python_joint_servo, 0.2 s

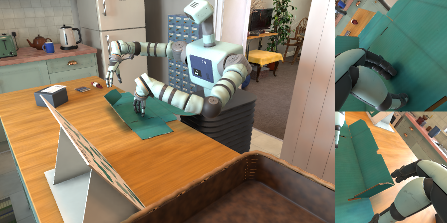R joints 78 71 -49 106 105 -68 38, 565 -163 111, 1 17 -99, 81 58 11, 81, tips 13 -10 103, 18 89 104, 3 89 105. L joints 71 39 -39 88 119 -96 -10, 533 53 15, 0 0 -100, 5 100 0, 37, tips 13 -16 104, 18 -64 105, 4 -66 104. Torso joints 176. Base. Camera 1008 1057 522, -48 -77 -41, -84 54 -1
right.servo_j([1.363, 1.243, -0.858, 1.847, 1.838, -1.180, 0.671])
right.gripper.move(0.081)
right.move_thumb(0.013, -0.010, 0.103)
right.move_index(0.018, 0.089, 0.104)
right.move_middle(0.003, 0.089, 0.105)
left.servo_j([1.231, 0.677, -0.686, 1.538, 2.079, -1.675, -0.180])
left.gripper.move(0.037)
left.move_thumb(0.013, -0.016, 0.104)
left.move_index(0.018, -0.064, 0.105)
left.move_middle(0.004, -0.066, 0.104)
torso.move(0.176)
base.move(0.000, 0.000, 0.000)

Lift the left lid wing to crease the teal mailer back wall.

right.servo_j([1.284, 1.301, -0.801, 1.928, 1.872, -1.100, 0.576])
right.gripper.move(0.061)
right.move_thumb(0.013, 0.003, 0.104)
right.move_index(0.018, 0.075, 0.105)
right.move_middle(0.003, 0.078, 0.105)
left.servo_j([1.253, 0.695, -0.682, 1.534, 2.133, -1.708, -0.193])
left.gripper.move(0.049)
left.move_thumb(0.013, -0.006, 0.105)
left.move_index(0.018, -0.074, 0.106)
left.move_middle(0.004, -0.075, 0.106)
